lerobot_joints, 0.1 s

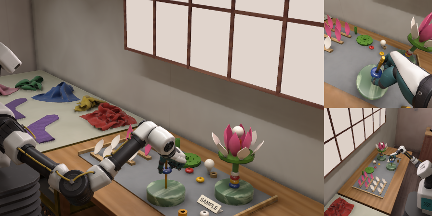R joints 44 66 88 87 -84 9, 534 -485 128, -2 41 -91, 100 4 0, 22, tips 14 21 124, 15 70 125, 6 45 63, -10 42 56, -22 42 51. Torso joints 190. Base. Camera -442 -1709 915, 58 75 -33, 79 -61 1
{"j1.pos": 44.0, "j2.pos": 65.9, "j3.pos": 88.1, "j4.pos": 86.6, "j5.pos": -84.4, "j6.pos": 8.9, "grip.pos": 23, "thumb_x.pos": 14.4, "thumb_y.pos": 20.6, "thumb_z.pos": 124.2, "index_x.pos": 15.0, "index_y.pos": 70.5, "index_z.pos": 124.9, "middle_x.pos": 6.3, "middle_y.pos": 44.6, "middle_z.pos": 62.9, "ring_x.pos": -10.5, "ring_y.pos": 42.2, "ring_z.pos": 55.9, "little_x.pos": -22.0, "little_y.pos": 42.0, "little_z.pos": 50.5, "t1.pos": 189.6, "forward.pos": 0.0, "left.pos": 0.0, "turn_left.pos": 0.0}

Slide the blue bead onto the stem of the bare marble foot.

{"j1.pos": 36.7, "j2.pos": 66.4, "j3.pos": 88.1, "j4.pos": 87.7, "j5.pos": -77.5, "j6.pos": 6.3, "grip.pos": 7, "thumb_x.pos": 14.9, "thumb_y.pos": 32.1, "thumb_z.pos": 122.2, "index_x.pos": 16.2, "index_y.pos": 60.1, "index_z.pos": 122.9, "middle_x.pos": 6.3, "middle_y.pos": 44.1, "middle_z.pos": 63.2, "ring_x.pos": -10.7, "ring_y.pos": 42.4, "ring_z.pos": 55.8, "little_x.pos": -21.4, "little_y.pos": 41.5, "little_z.pos": 50.8, "t1.pos": 189.6, "forward.pos": 0.0, "left.pos": 0.0, "turn_left.pos": 0.0}
